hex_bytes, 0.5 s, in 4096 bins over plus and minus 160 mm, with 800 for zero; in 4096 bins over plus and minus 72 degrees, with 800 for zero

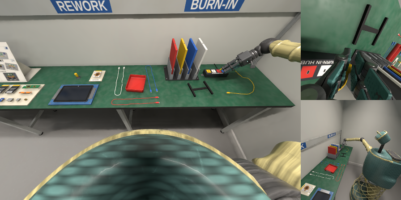R 565 484 630, -67 74 1, -73 -66 -18, 12. Base. Camera 608, -1 81 58, 100 1 0

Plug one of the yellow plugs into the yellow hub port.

54C8A882C9108B1409FEE800800800
